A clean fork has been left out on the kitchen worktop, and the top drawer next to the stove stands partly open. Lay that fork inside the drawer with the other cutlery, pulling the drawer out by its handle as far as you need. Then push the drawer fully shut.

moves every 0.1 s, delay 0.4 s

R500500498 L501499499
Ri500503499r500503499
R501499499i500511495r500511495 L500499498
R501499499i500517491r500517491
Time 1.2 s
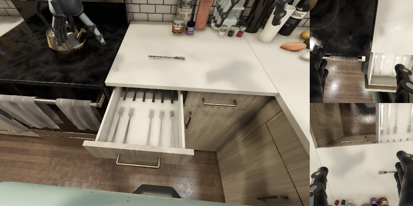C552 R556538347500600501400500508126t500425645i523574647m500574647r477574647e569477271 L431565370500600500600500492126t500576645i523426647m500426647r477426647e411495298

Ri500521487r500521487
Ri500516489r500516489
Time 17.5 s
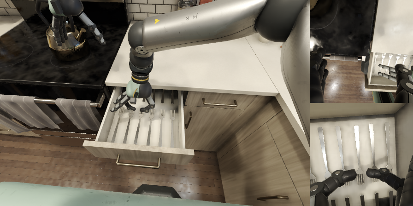C552 R479616329487596476401489510016t500482629i523596635m500516631r477601631e551519309 L431565370500600500600500492126t500576645i523426647m500426647r477426647e411495298

R500499444496499497500e500502501
R499500444497499498500i500503497r500502498e498504502
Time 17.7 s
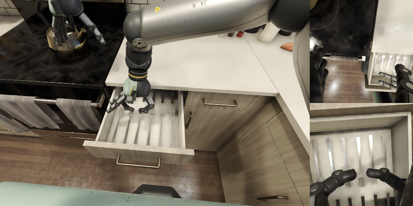C552 R479610321489596474401491510016t500482629i523600632m500516631r477601631e553515308 L431565370500600500600500492126t500576645i523426647m500426647r477426647e411495298

R500503445498499498500e494506502
R500514452501499497500
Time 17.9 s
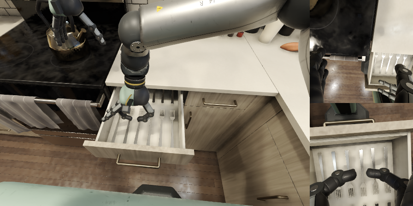C552 R478608309491596473401494509016t500482629i523602630m500516631r477600632e555515308 L431565370500600500600500492126t500576645i523426647m500426647r477426647e411495298

R500529461504500498500
R500541476508500499500
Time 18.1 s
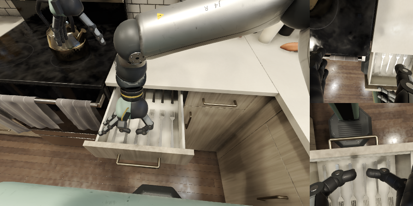C552 R478608297494595470400496508016t500482629i523600632m500516631r477602630e555515308 L431565370500600500600500492126t500576645i523426647m500426647r477426647e411495298

R501547489511500499500
R501543495510500499500e474516502
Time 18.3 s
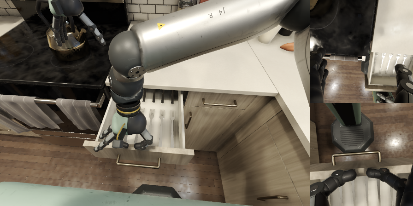C552 R478609285496595469400498508016t500482629i523600632m500516631r477603629e554516308 L431565370500600500600500492126t500576645i523426647m500426647r477426647e411495298

R501536496507500500500e480514501
R501525496504500500500
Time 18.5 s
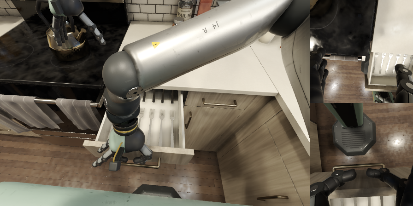C552 R478615276498596472400500508016t500482629i523600631m500516631r477603629e550519309 L431565370500600500600500492126t500576645i523426647m500426647r477426647e411495298

R501516496
R501507498
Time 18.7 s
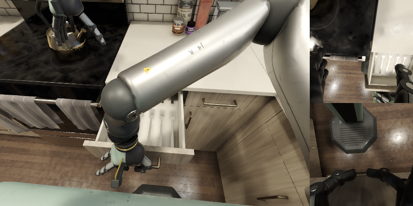C552 R478625274498598479400500508016t500482629i523600631m500516631r477603629e544523310 L431565370500600500600500492126t500576645i523426647m500426647r477426647e412495298

R501502498
hold
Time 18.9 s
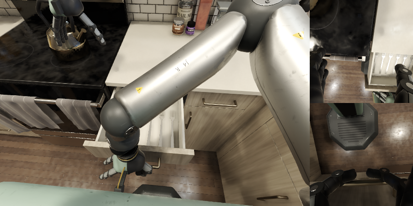C552 R478634274499599485400500508016t500482629i523600631m500516631r477603629e539527310 L431565370500600500600500492126t500576645i523426647m500426647r477426647e412495298

hold
R501499505
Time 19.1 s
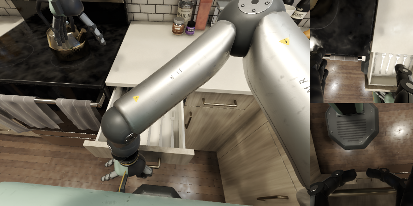C552 R478638273499599486400500508016t500482629i523600631m500516631r477603629e537529311 L431565370500600500600500492126t500576645i523426647m500426647r477426647e412495298

R501499511
R501499515501500500500
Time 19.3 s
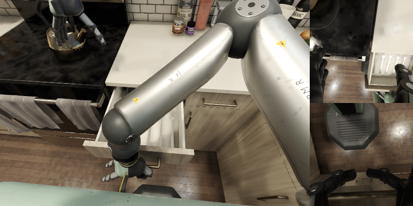C552 R478638273499599486400500508016t500482629i523600631m500516631r477603629e536529311 L431565370500600500600500492126t500576645i523426647m500426647r477426647e412495298

R502499517502500500500
R503499525506500500500
